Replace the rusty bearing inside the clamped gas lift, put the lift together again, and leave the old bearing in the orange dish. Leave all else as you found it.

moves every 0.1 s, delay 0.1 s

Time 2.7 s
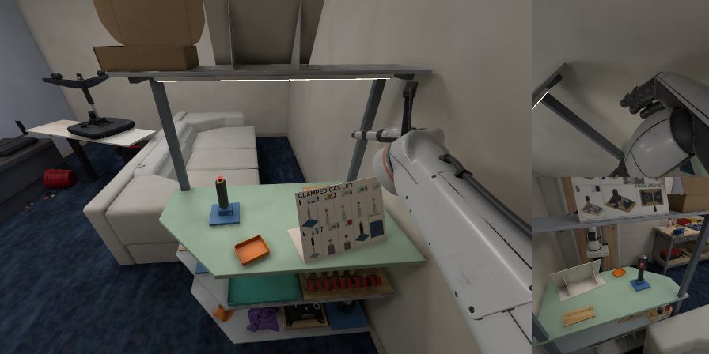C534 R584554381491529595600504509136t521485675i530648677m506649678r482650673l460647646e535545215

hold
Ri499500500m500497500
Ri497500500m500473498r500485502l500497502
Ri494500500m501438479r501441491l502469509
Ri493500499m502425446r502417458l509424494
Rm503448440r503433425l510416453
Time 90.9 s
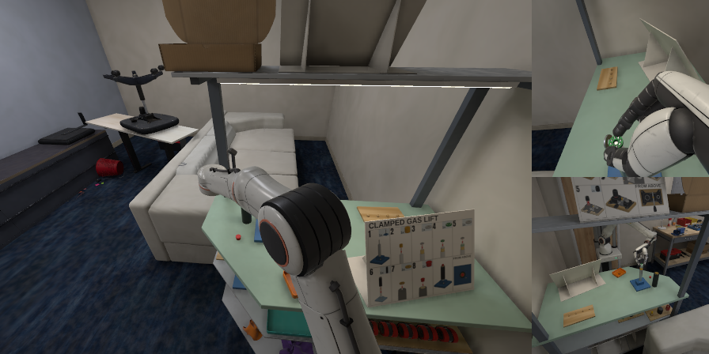C534 R506629414521569569596500471008t522545677i523585678m510564590r486560581l469559574e515553296

hold
hold
hold
hold
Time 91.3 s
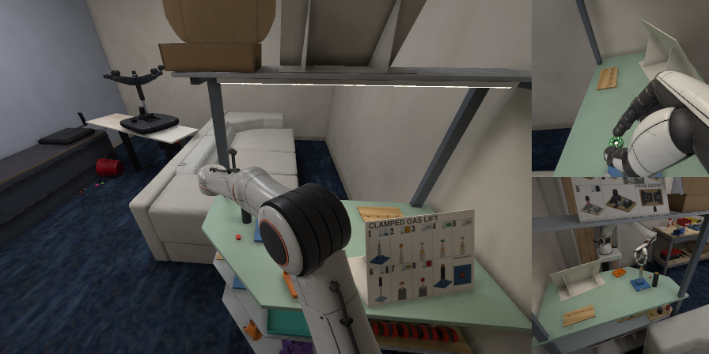C534 R506629414521569569596500471008t522545677i523585678m510564590r486560581l469559574e515553296

R502500499
R502502499
R501503499
R501504499
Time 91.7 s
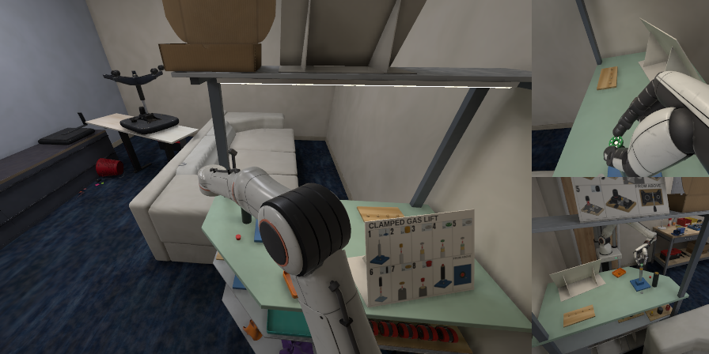C534 R506630414521569569596500471008t522545677i523584678m510564590r486560581l469559574e515553297

R501505499
R502505499
R502504499
R501504499
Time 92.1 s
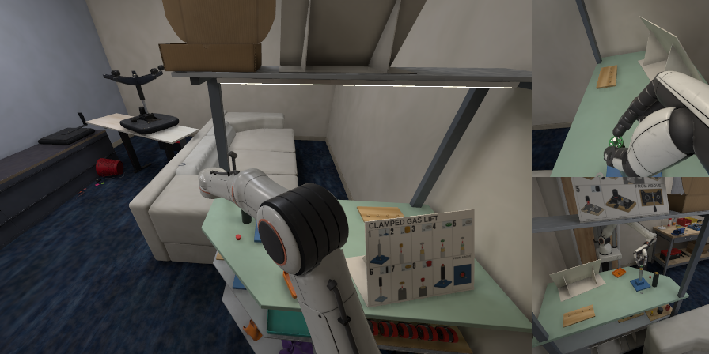C534 R506633414521569569596499471008t522545677i523584678m510564590r486560581l469559574e515554297

R501504499
R502504499
R502503499
hold
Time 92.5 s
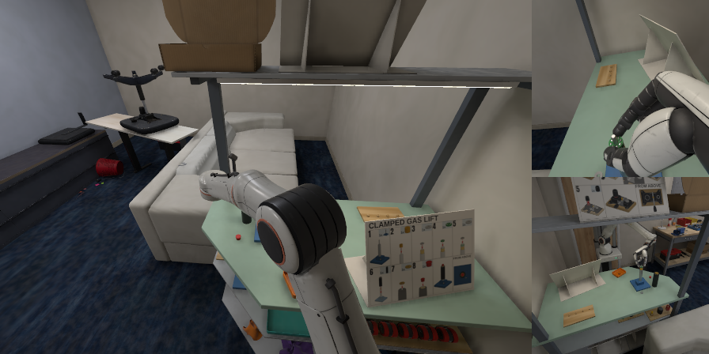C534 R506635414521569569596499471008t522545677i523584678m510564590r486560581l469559574e514554298

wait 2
Rt500504499i500498499
Rt500501500i500500501
Rt500499500i500501500
R501499499t500498500i500502500
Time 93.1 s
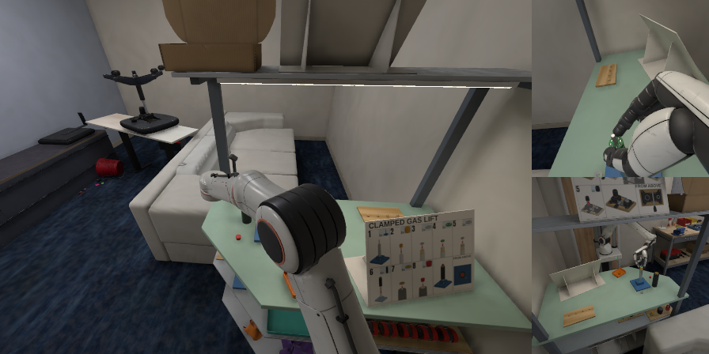C534 R506635414521569569596499471009t522544677i523585678m510564590r486560581l469559574e514554298

Rt500498500
Rt500498500i499503500
Rt500496500i499507500m500498504r500498504l500499502
Rm500499505r500498506l501497507
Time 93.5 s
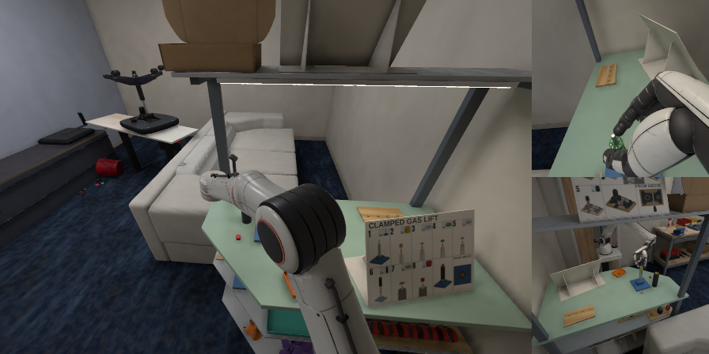C534 R506635414521569569596499471014t522540677i522589678m510563591r486559582l469559574e514554298

Rt499498500m499499511
Rl500500504
Ri500501500m499501505r500500503l500500502
R501499499m500500503l500500502
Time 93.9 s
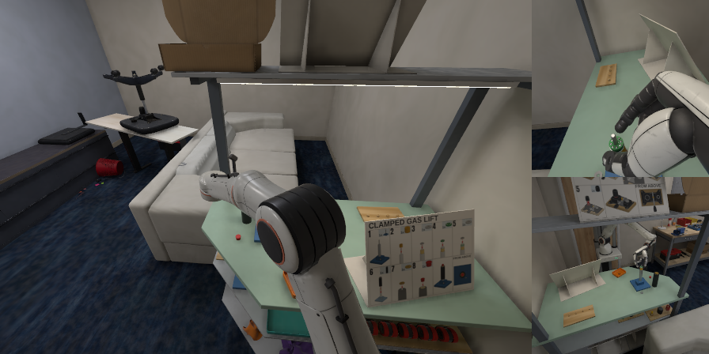C534 R506635414521569569596499471018t521538677i522594678m509562601r486558587l469557580e514554298

Rm500500503r500500503l500500502
Rm500500503r500500503l501500502
Rm500500502r500500503
R500495496t500495500i499505500l501499501
R498489489t500490500i499510500m500500501r500499502l500499501
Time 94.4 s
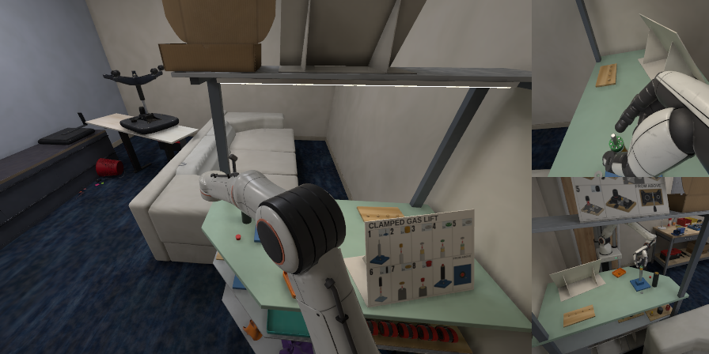C534 R506635414521569569596499471020t521537677i522596678m509562605r486558592l470556584e514554297

R490488483t500487500i499513500
R480495480i500509500
R469507484501499500500
R462520491
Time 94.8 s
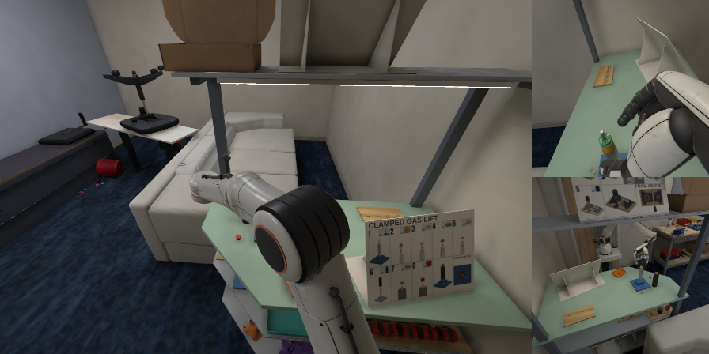C534 R497633407520569570596500472039t521525677i521609678m509562605r486557594l469555584e512553294

R461523502504497499500
R462517514509494498500
R464510519510493498500
R465508519508494498500
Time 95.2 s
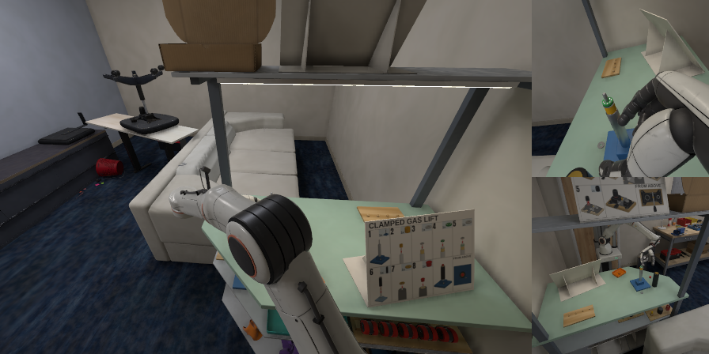C534 R480640411518561577597500478040t521524677i521609678m509562605r486557594l469555584e501562299

R473508517505496499500
R487509516
R498506511501498501500
R501502504
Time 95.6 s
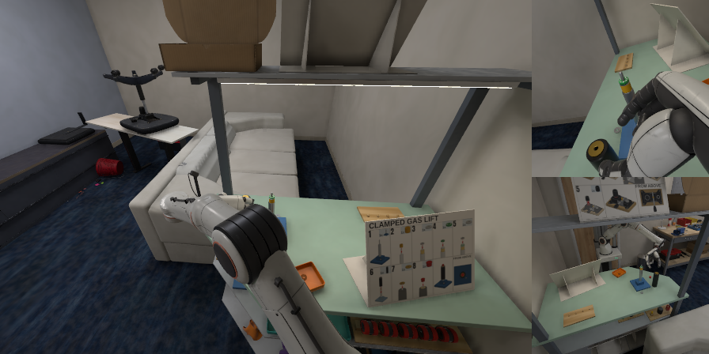C534 R472644418516558580598499481040t521524677i521609678m509562605r486557594l469555584e496569303

hold
hold
hold
Rt500498500i500502500
Rt500490501i499512502
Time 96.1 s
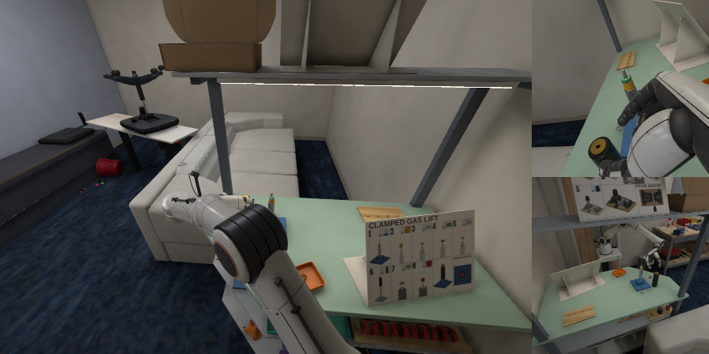C534 R472644418515557580598500482040t521524677i521609678m509562605r486557594l469555584e496569303

Rt500477501i500526501
Rt500469499i500528499
Rt501472497i501525496
Rt500483497
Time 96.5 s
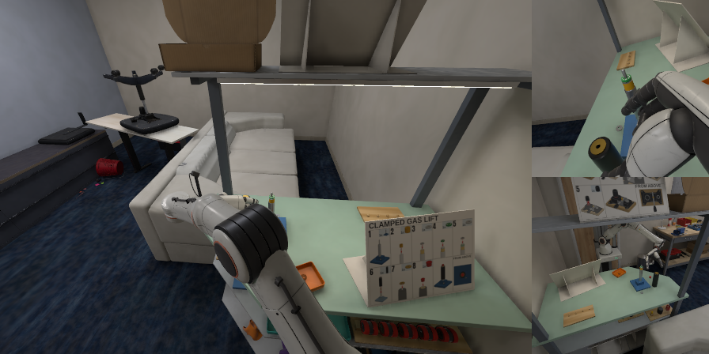C534 R472644418515557580598500482083t521496678i521639679m509562605r486557594l469555584e496569303

hold
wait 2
Rt500510502i500495502
R501498499t500512502i500489502
Rt500512501
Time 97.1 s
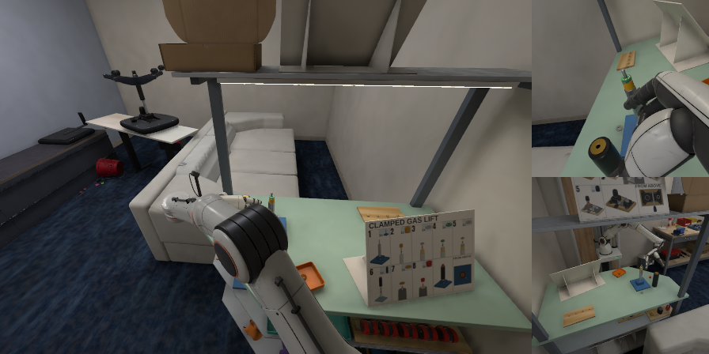C534 R472644418515557580598500482096t521487676i522647677m509562605r486557594l469555584e496569303

Rt500510500i500490500
Rt500509500i500489500
Rt500510500i500489500
Rt500510500i500489500
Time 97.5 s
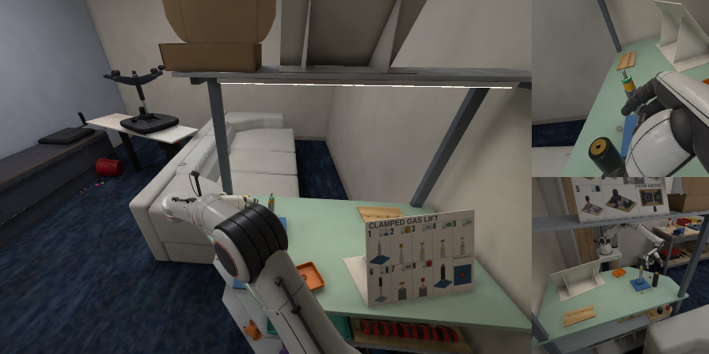C534 R472644418515557580598500482072t521503677i522631678m509562605r486557594l469555584e496569303

Rt500509500i500489500
R501498499t500509499i500489499
Rt500508499i499489492e500504499
Rt500508495i500488484e501507498
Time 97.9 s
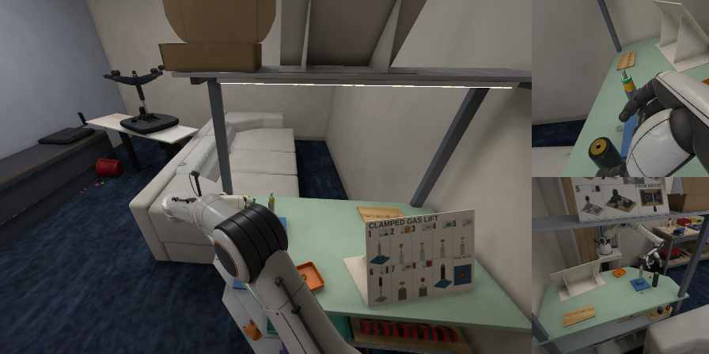C534 R472644418515557580598500482053t521515677i522616678m509562605r486557594l469555584e496569303

Rt500509489i502489481e502510498
Rt501509483i502490487e502511497
Rt500504491i502492495e503513497
Rt501504490i500497499e503514497
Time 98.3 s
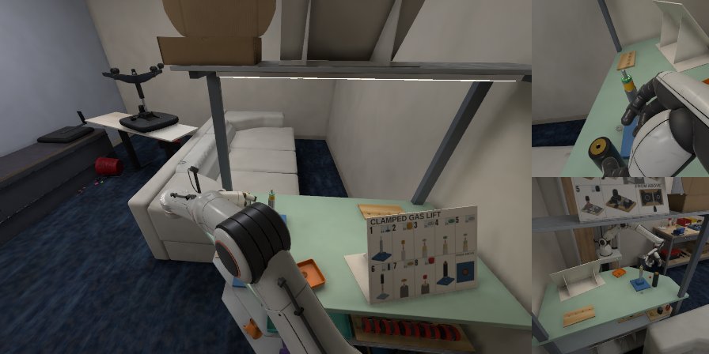C534 R472638418515558580598500482031t522528665i523599657m509562605r486557594l469555584e497567302

Rt501505494i500498500e503515497
Rt502509495e502514497
R501499499t500500502i501497499m500500499r500500499l501500499e502513498
Rt499496502i500499500l501500500e501510499
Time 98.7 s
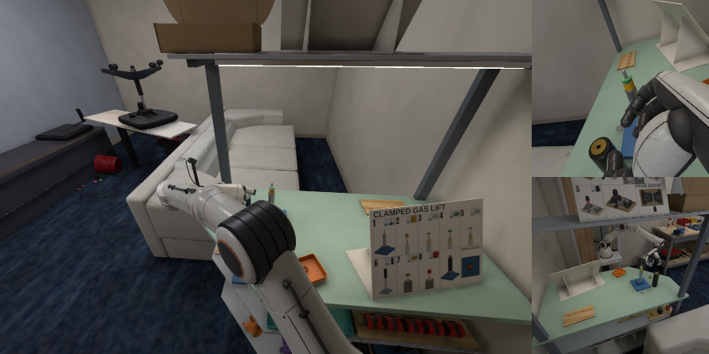C534 R472629418515558580598500482021t524536655i524595656m509562605r486557594l469555584e499565300

Rt500500499m500500501r499500500
Rm500500501r500500501e500504500
hold
R501500499t501503499i500499500
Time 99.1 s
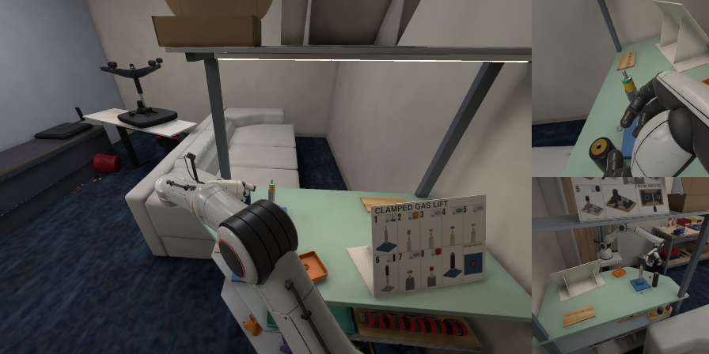C534 R472626418515558580598500482022t523535655i524595656m509562605r486557594l470555584e499564299

Rt501504499i501497499m500500498r500500498l500500499
Ri500500499m500500501r499500500l500500501
Rt500501500i500501500m500500501l500500501
R502499499r500500501
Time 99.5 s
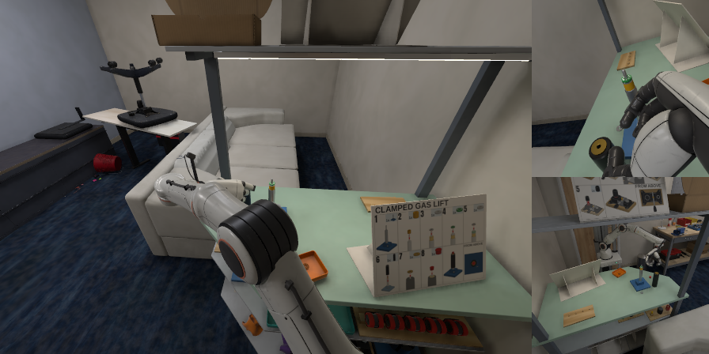C534 R472626418515557580598500482017t524539654i525593656m509562604r486557593l470555584e499564299

R503499499 B500501500
R504499499 B500503500
R504499498 B500504500
R505499498 B500505500
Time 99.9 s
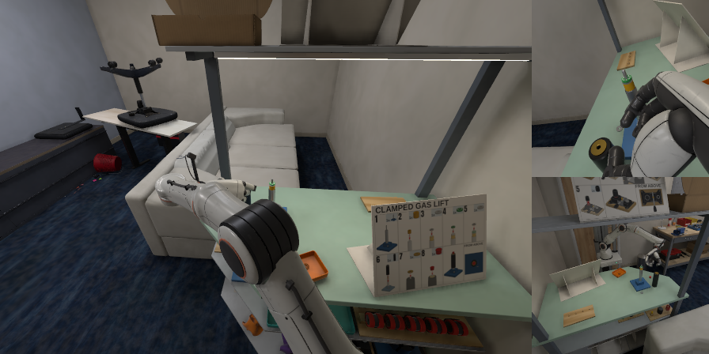C534 R473626418515557580598500482018t524539654i524594656m509562606r486557594l470555585e500563299

R507498498 B500506500
R508499499 B500507500
R509499498 B500507500
R510499498 B500509500
